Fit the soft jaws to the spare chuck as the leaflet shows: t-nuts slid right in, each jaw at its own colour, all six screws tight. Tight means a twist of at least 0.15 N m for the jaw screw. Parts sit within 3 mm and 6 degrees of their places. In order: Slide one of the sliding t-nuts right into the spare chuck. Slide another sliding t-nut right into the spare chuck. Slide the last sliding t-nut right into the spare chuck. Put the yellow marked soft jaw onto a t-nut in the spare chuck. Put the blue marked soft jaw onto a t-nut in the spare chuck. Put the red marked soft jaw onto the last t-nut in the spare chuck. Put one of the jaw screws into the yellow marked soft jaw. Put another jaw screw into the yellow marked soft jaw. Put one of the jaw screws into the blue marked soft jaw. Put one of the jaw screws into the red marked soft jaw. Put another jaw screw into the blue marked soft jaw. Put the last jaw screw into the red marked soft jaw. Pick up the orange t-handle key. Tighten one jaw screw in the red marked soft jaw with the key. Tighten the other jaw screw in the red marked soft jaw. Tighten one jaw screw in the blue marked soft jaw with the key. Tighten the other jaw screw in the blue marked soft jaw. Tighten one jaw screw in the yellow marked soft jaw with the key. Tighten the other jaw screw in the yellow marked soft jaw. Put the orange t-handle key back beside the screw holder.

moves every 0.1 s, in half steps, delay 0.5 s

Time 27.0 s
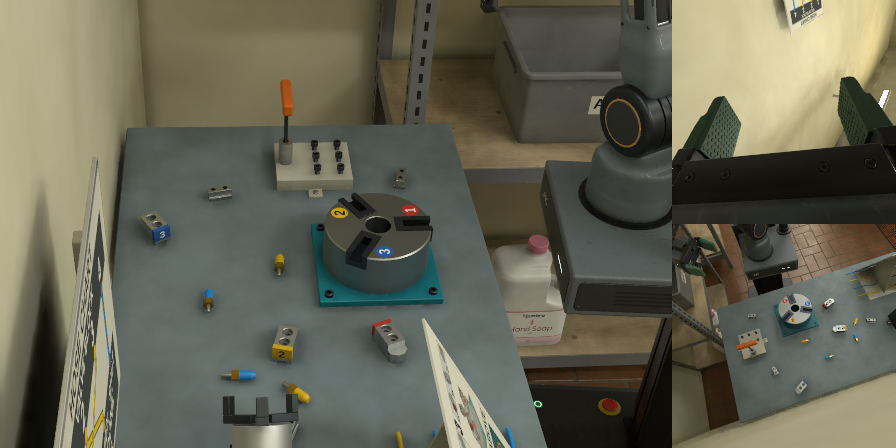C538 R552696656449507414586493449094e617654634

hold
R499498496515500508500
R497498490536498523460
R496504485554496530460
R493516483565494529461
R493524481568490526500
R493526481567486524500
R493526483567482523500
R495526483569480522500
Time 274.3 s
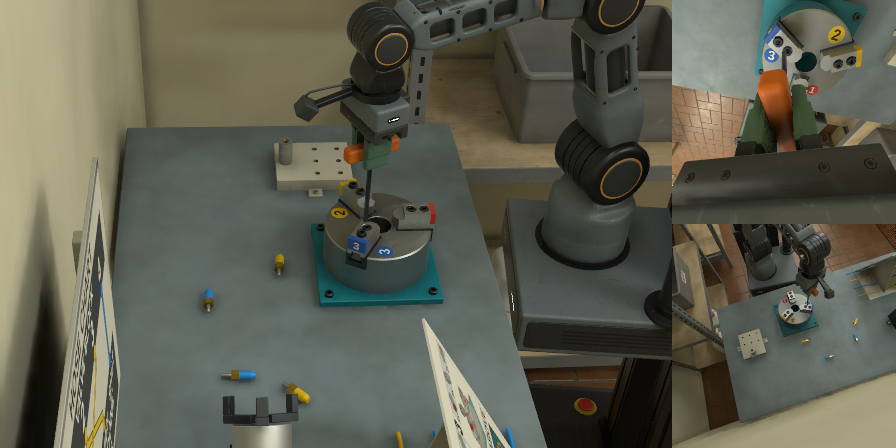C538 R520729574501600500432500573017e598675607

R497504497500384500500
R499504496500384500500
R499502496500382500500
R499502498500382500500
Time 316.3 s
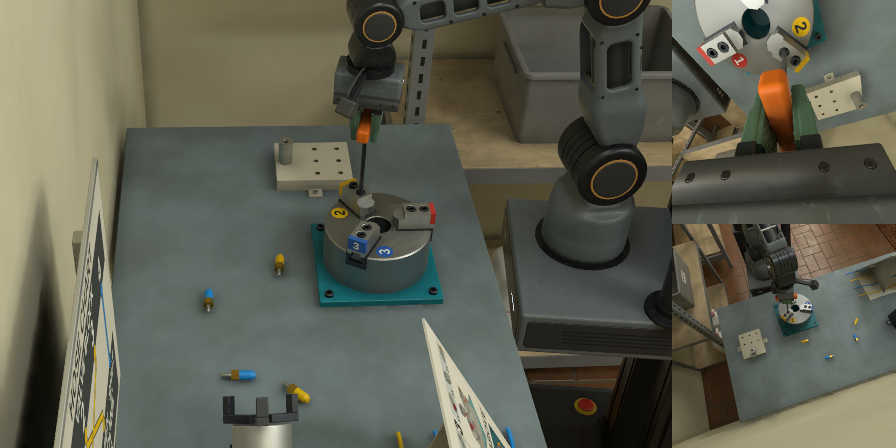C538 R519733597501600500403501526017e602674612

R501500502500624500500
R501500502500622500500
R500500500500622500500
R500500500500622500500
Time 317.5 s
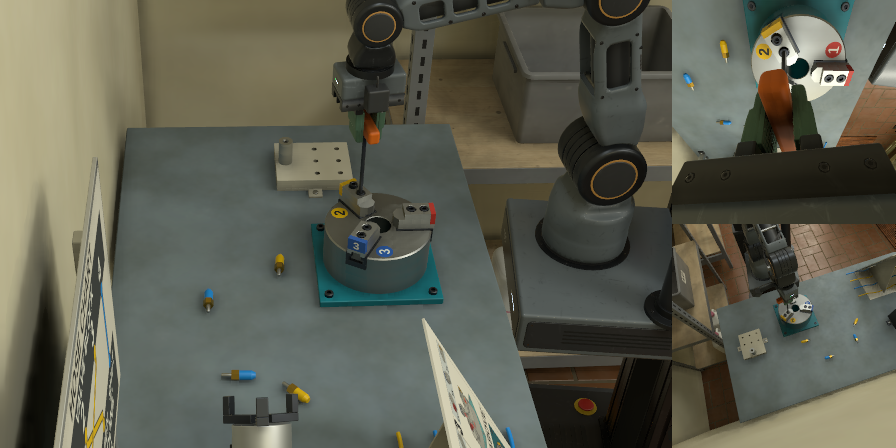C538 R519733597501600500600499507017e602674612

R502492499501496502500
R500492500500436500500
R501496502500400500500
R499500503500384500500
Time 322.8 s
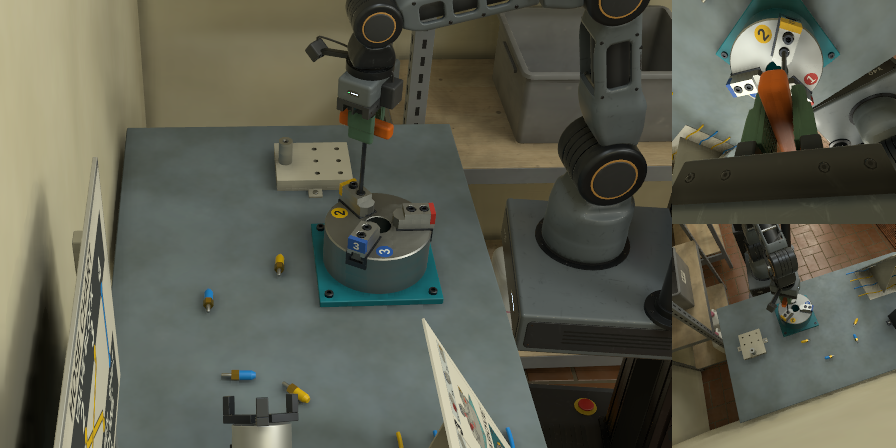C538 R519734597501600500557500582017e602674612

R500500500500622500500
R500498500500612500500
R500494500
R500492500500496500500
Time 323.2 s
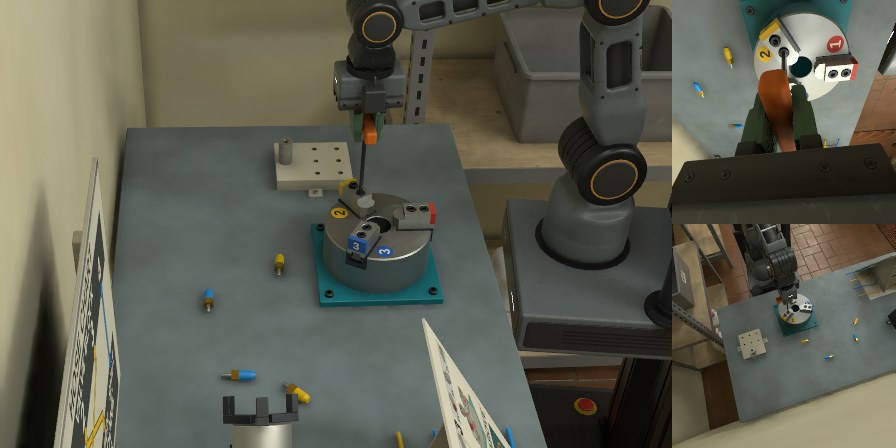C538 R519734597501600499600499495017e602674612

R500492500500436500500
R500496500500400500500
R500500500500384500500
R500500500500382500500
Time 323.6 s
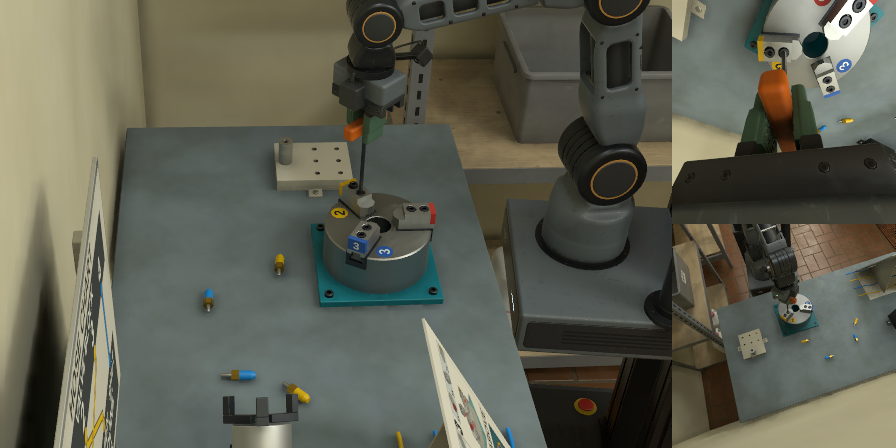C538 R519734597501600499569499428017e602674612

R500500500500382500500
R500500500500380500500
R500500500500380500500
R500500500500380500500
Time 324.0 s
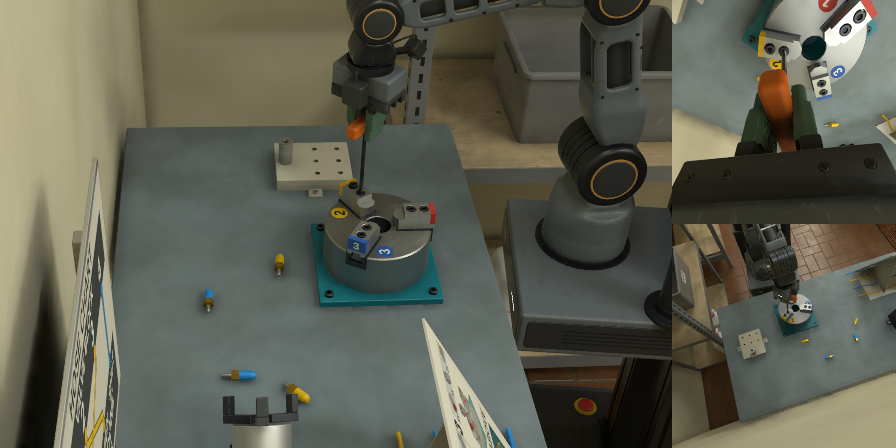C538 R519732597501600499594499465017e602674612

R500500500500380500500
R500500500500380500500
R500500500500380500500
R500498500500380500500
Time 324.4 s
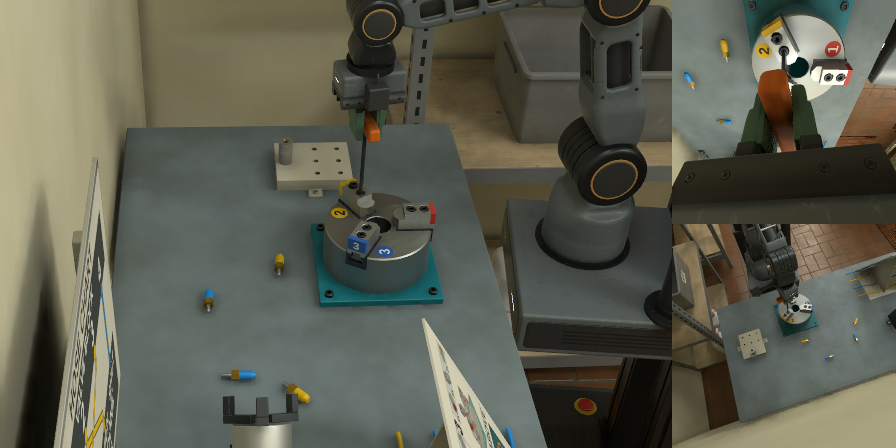C538 R519733597501600499592500539017e602674612

R500498500500380500500
R500500500500382500500
R500500500500380500500
R500500500500380500500
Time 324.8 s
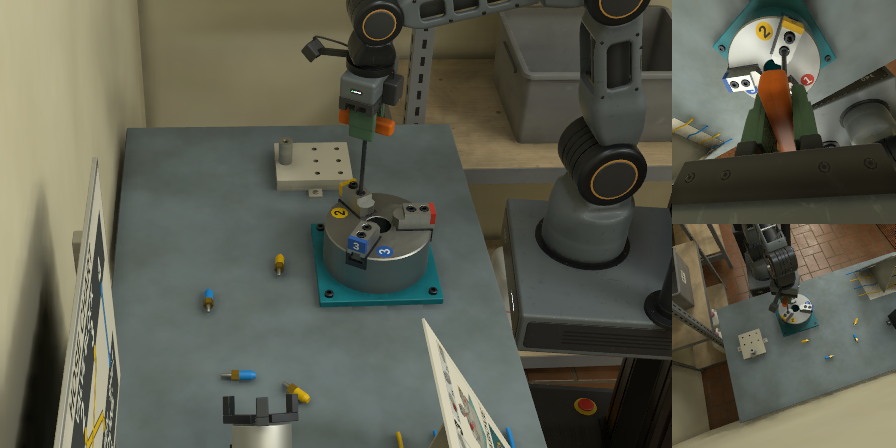C538 R519733597501600499529500596017e602674612

R500500500500380500500
R500500500500380500500
R500500500500380500500
R500498500500380500500
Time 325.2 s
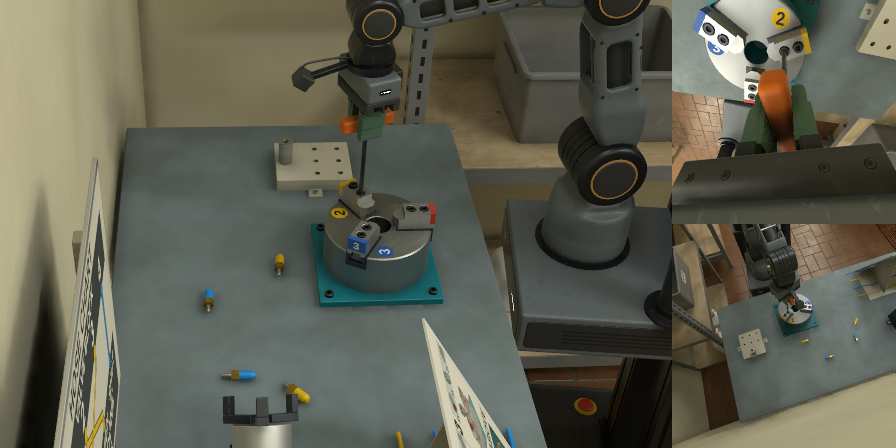C538 R519733597501600499436501577017e602674612

R500498500501380502500
R500500500501380502500
R503502501500378500500
R501502502500388500500
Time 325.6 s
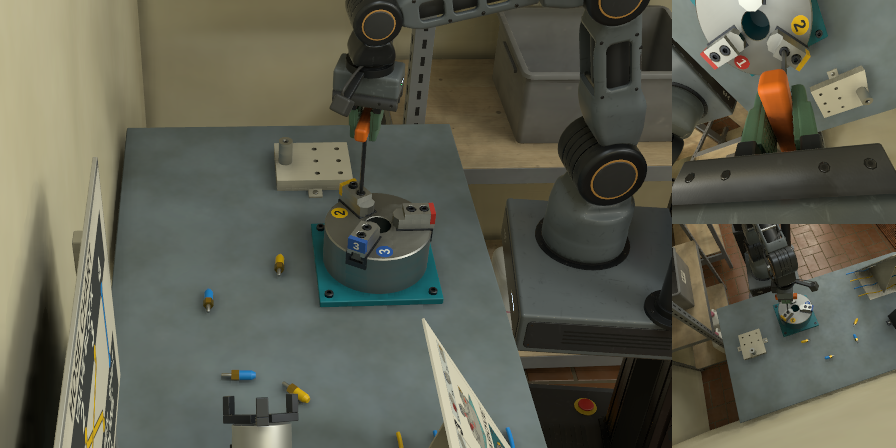C538 R519733597501600499401501511017e602674612

R500504500500428500500
R500506500500480500500
R500506500500544500500
R500502500500592500500
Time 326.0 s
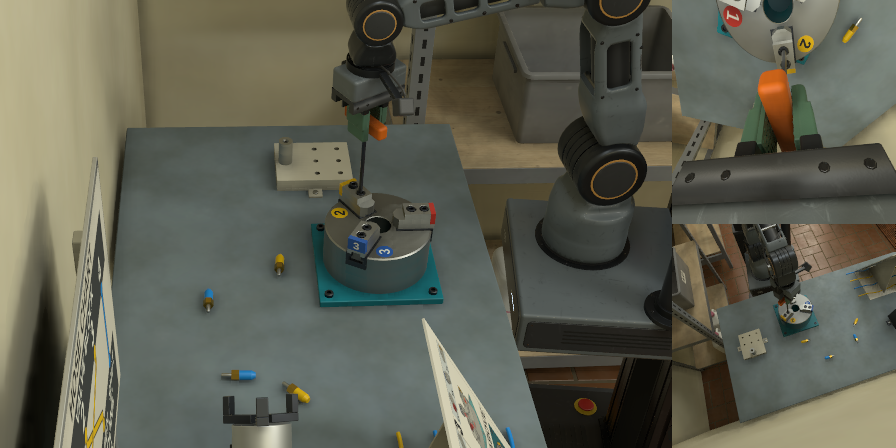C538 R519733597500600500436500423017e602674612

R500500500500614500500
R500500500500616500500
R500500500500618500500
R500500500500618500500
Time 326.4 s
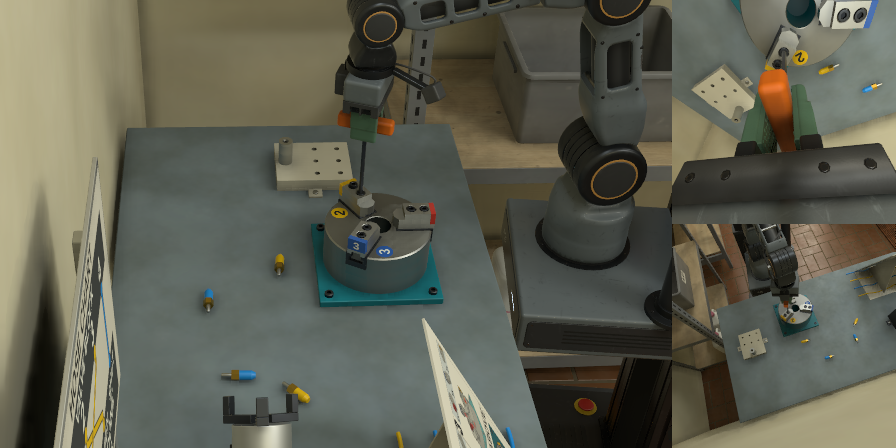C538 R519733597500600500472500404017e602674612

R500500500499618498500
R500500500499618498500
R500500500500618500500
R500500500500618500500
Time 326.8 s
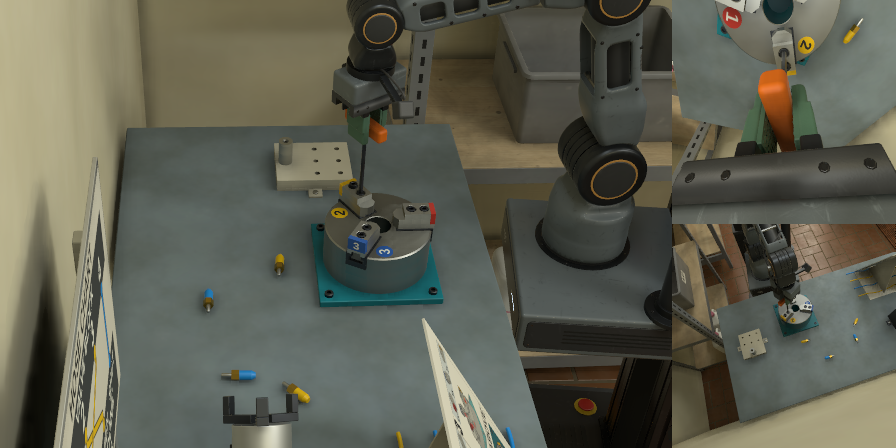C538 R519734597500600500409500458017e602674612

R500500500500618500500
R500500500499618498500
R500500500499618498500
R501500502500618500500
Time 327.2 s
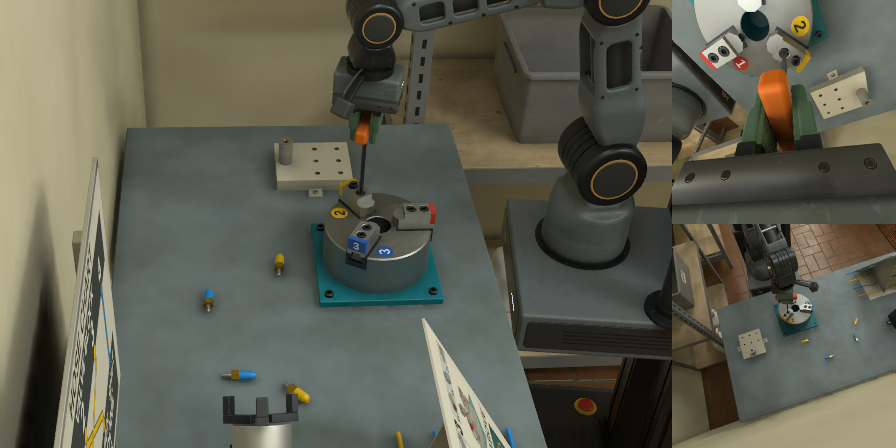C538 R519734597501600500409501542017e602674612

R501500502500618500500
R500500500500620500500
R500500500500620500500
R500500500500620500500
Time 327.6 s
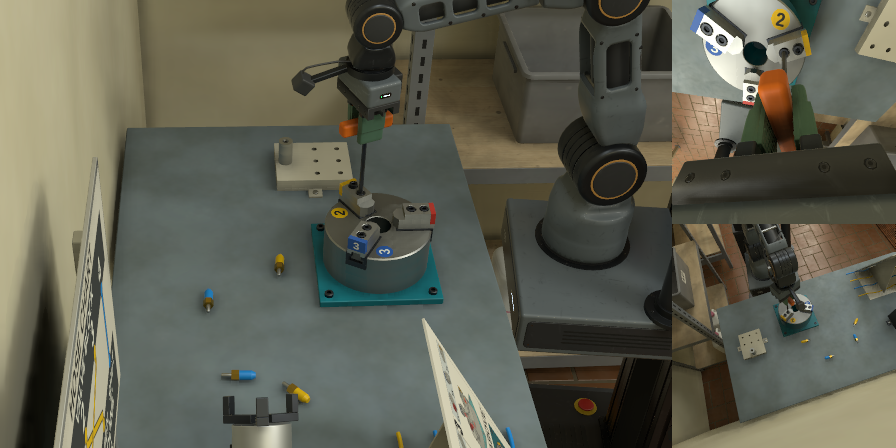C538 R519734597501600500473501596017e602674612

R502500499500618500500
R500500500500618500500
R500500500500618500500
R500500500500620500500
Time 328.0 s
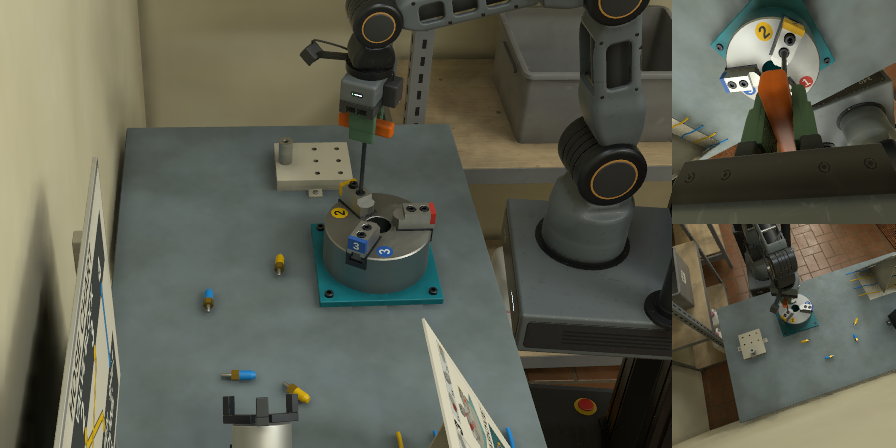C538 R519734597501600499546500589017e602674612

R502500499500620500500
R502500499500616500500
R500500500500588500500
R500500500500560500500
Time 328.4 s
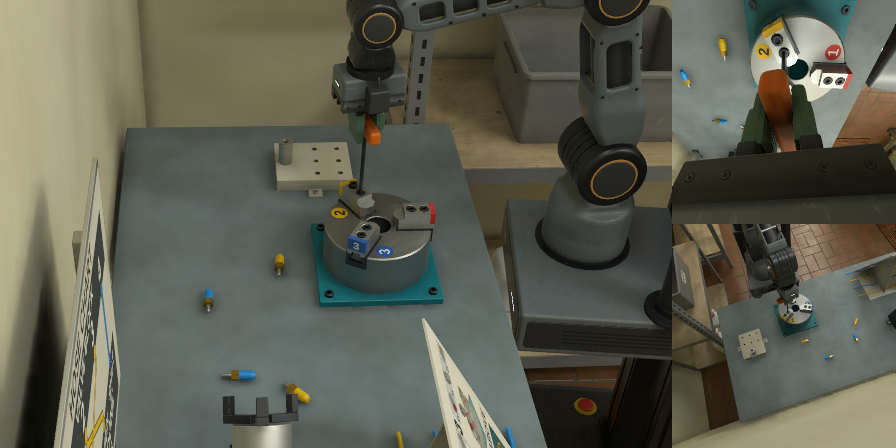C538 R519734597500600500598500522017e602674612

R500500500500492500500
hold
R500500500500486500500
hold
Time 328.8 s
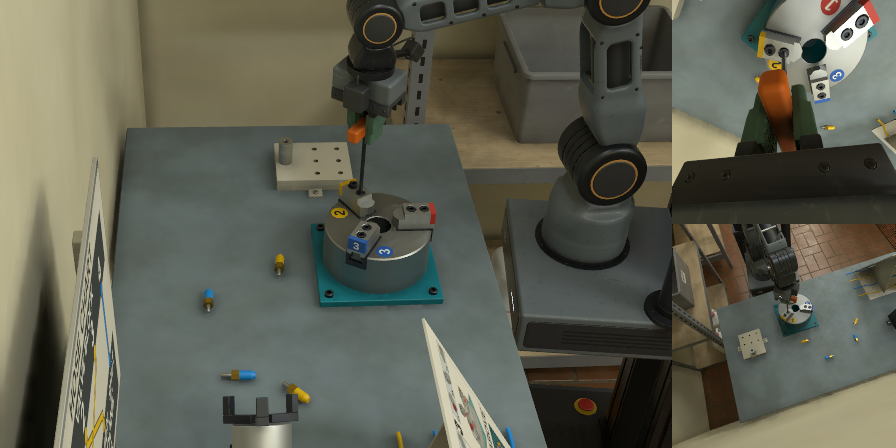C538 R519734597500600500576500435017e602674612

hold
R500492500
R500484500500492500500
R500478500500452500500
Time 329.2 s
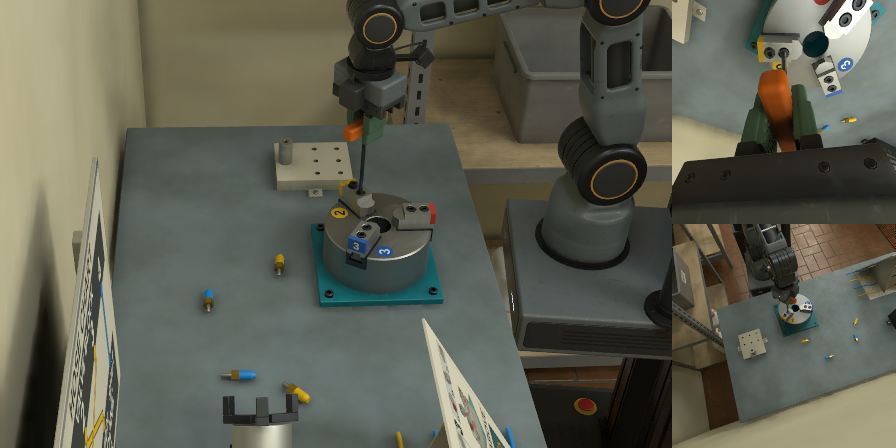C538 R519734597500600500574499433017e602674612

R500476500500408500500
R500482500500386500500
R498492501500382500500
R499498503500380500500
R499500503500380500500
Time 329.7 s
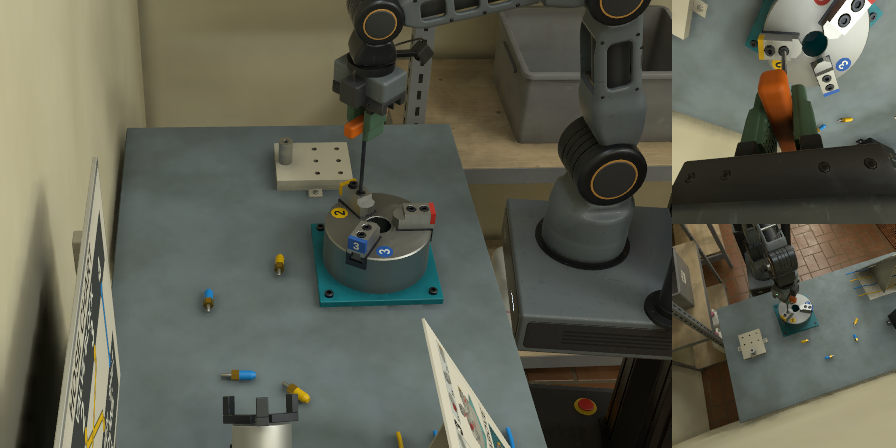C538 R519731597500600500583499444017e603674612

R499500503500382500500
R497500503500380500500
R496500506500380500500
R496500506500380500500
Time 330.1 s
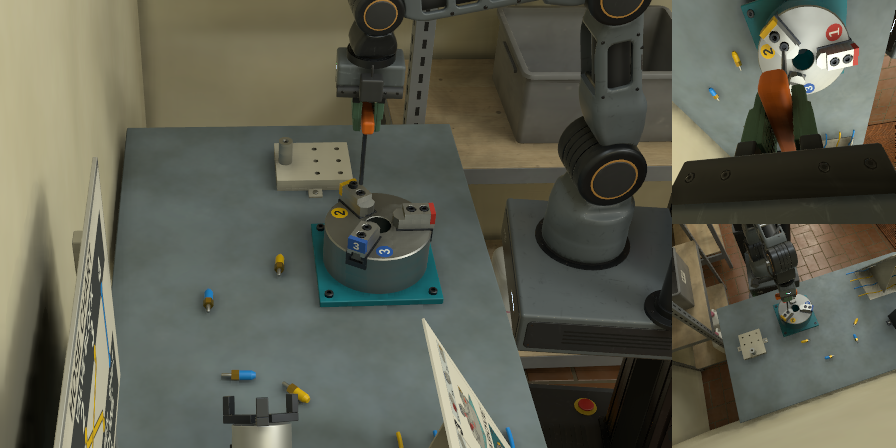C538 R519729597500600499599500515017e603674612

R497500505502382499500
R497500505502380499500
R497500505500380500500
R496500506500380500500
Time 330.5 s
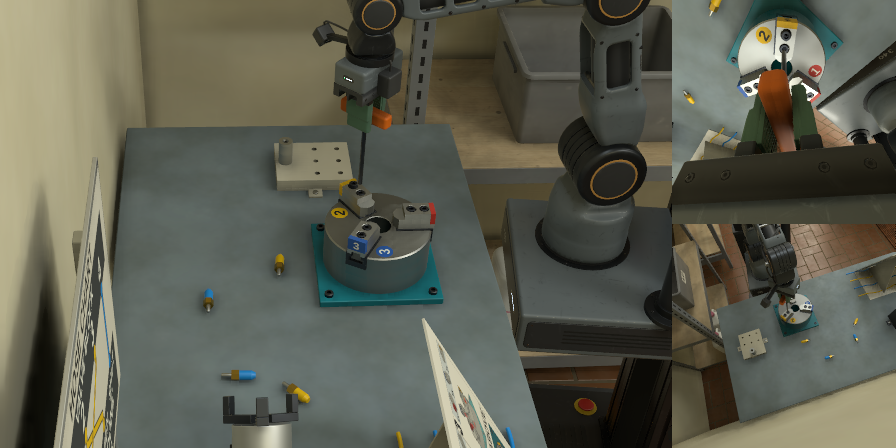C538 R519729597500600499551501586017e602674612

R496500506500380500500
R496500506500380500500
R497502505500380500500
R497504503500380500500
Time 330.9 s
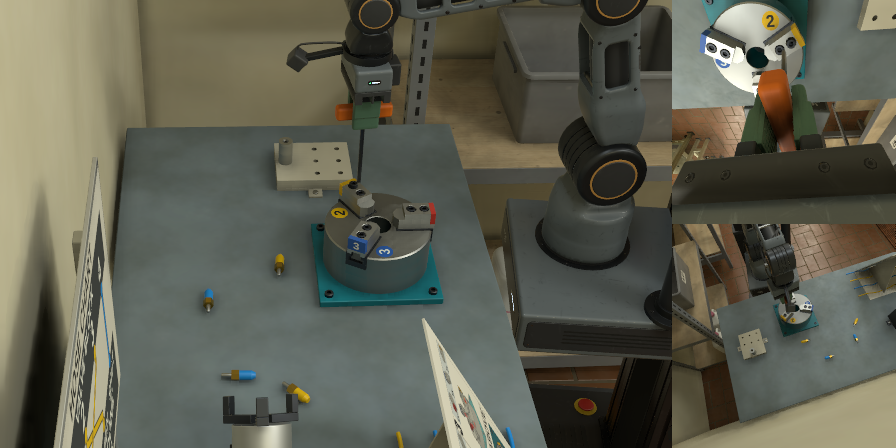C538 R518729599501600500467501594017e601674612

R497504503500380500500
R497504503500380500500
R499502504500380500500
R499502504500380500500
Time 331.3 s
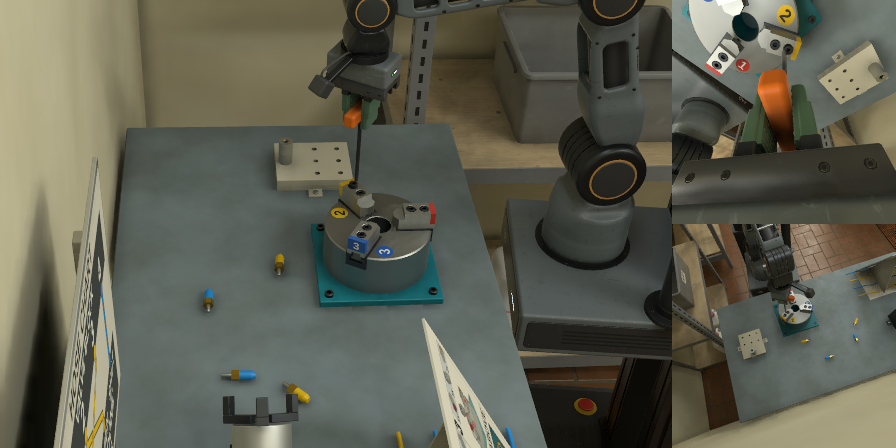C538 R517729600501600500403501525017e601674613

R499502503500380500500
R500502500500388500500
R500500500500430500500
R500500500498474501500
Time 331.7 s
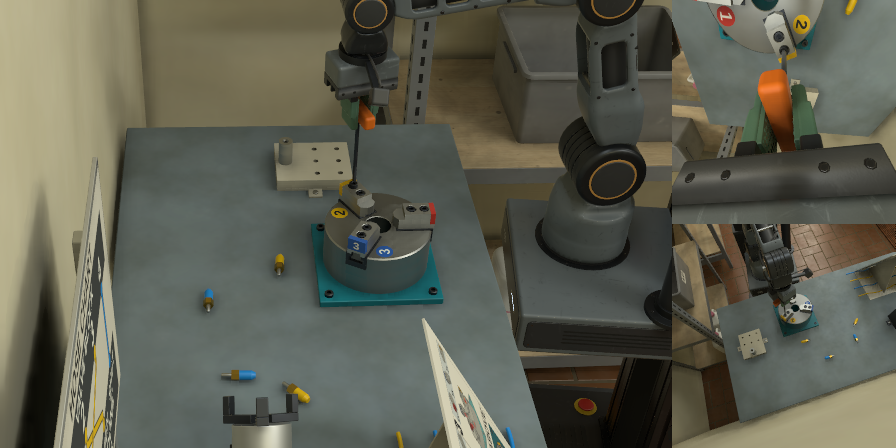C538 R516730601501600500419501441017e600674613

hold
R500500500500500500500
hold
R501506502
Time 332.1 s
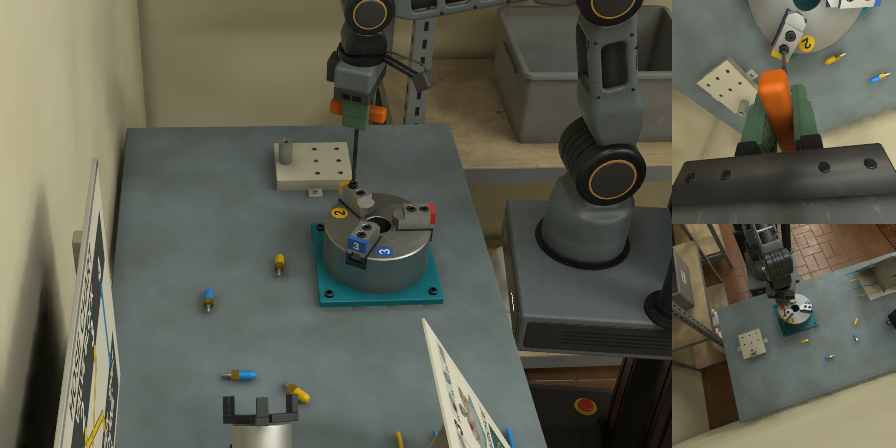C538 R516730601501600500480500402017e600674613

R501512502500508500500
R500510500500546500500
R500504500500590500500
R500502500500610500500
R500502500500616500500
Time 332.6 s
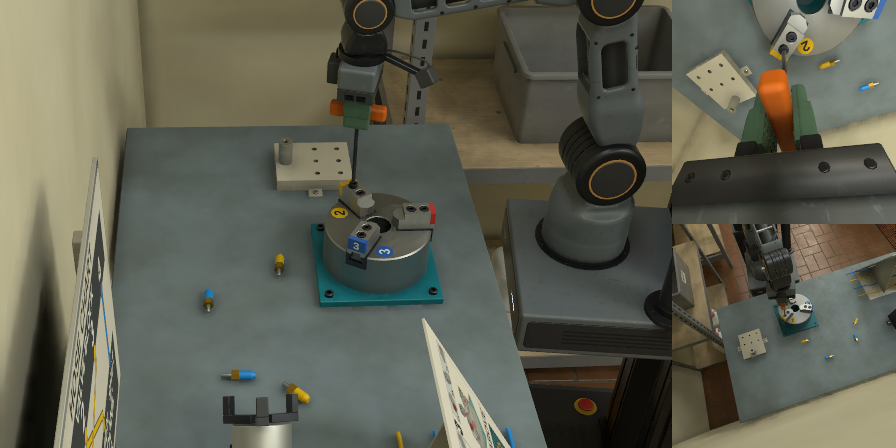C538 R516731601501600500482500402017e600674613

R500502500500616500500
R498502501500616500500
R498500501500616500500
R498500501500616500500
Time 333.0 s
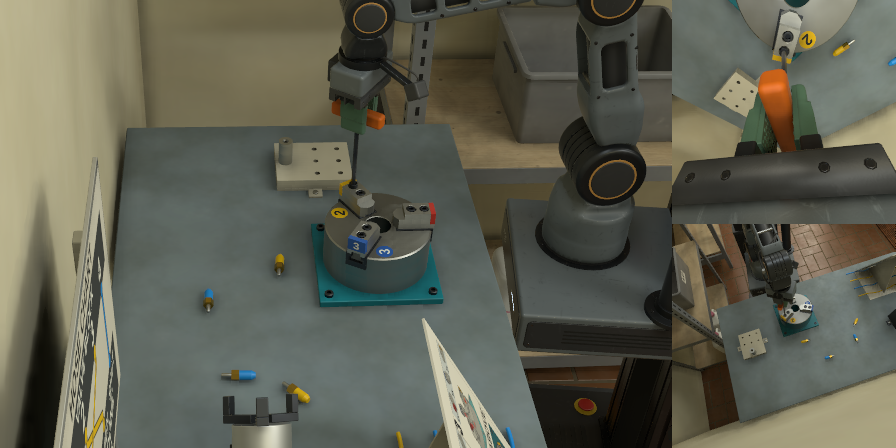C538 R516732601500600500434500425017e600674613

R500500500500616500500
R500502500500616500500
R500502500500616500500
R500502500500616500500
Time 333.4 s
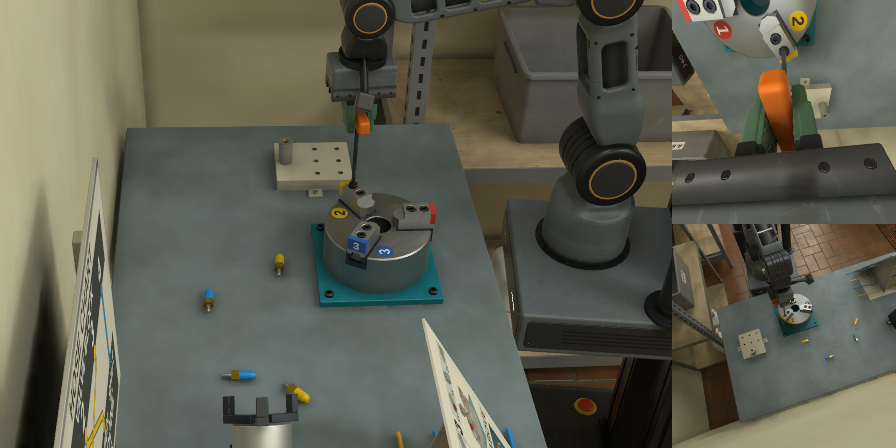C538 R516732601501600500400501500017e600674613

R498500501500614500500
R498500501500616500500
R500500500500616500500
R500500500501616502500
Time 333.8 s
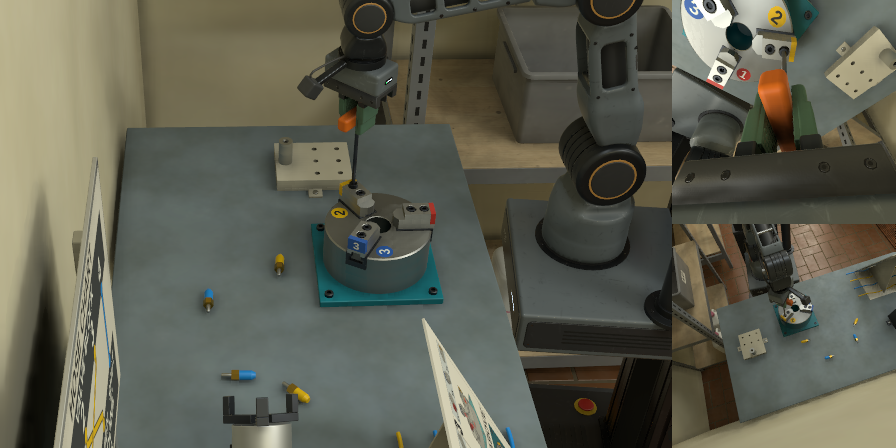C538 R516732601501600500426501568017e600674613

R500500500501616502500
R501500502498616501500
R501500502498616501500
R500500500501618502500
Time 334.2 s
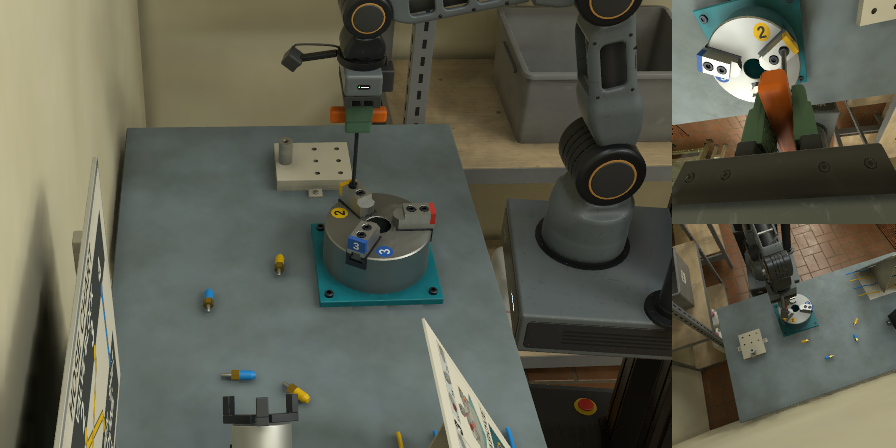C538 R516732601501600500512500599017e600674613

R500500500500616500500
R500500500500616500500
R500500500500616500500
R500500500501616502500
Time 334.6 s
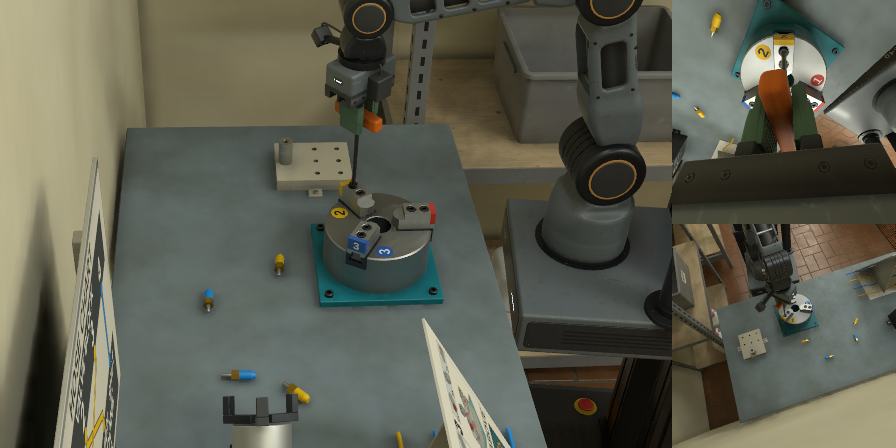C538 R516732601501600499583500556017e600674613

R500500500501616502500
R500498500501606502500
R498494501500554500500
R498492501500494500500
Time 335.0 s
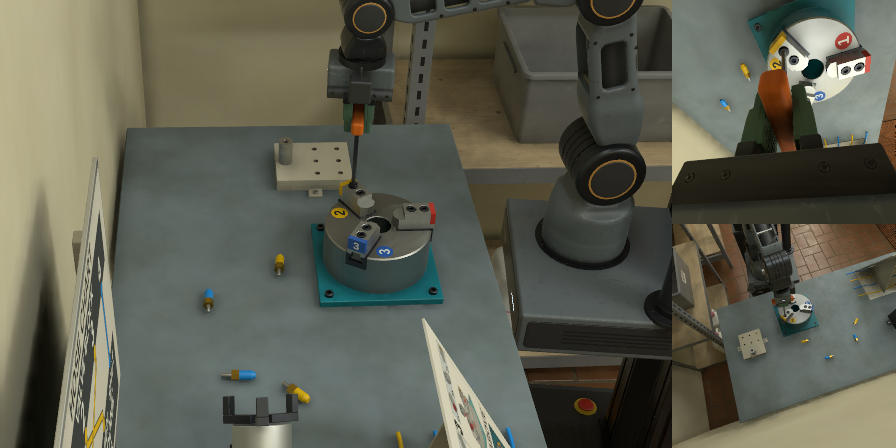C538 R516732601501600499599499486017e600674613

R501492502501438502500
R500496500501400502500
R500498500500384500500
R500500500501382497500
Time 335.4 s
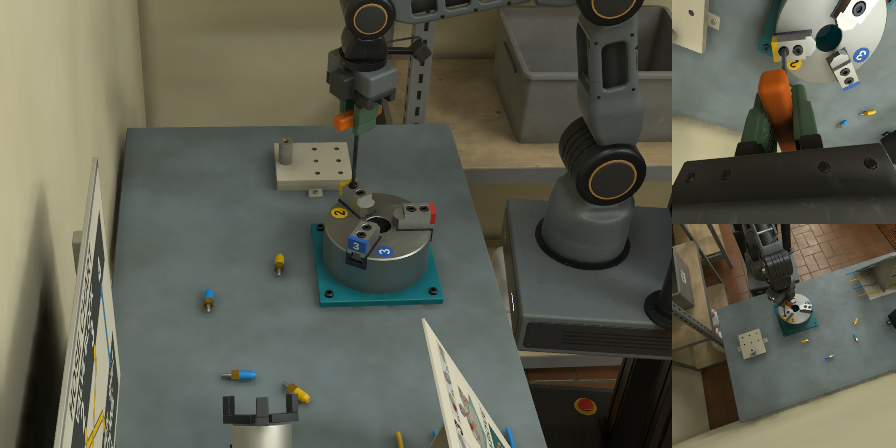C538 R516732601501600500561500420017e600674613

R500500500501380497500
R500500500500380500500
R500500500500382500500
R500500500500380500500
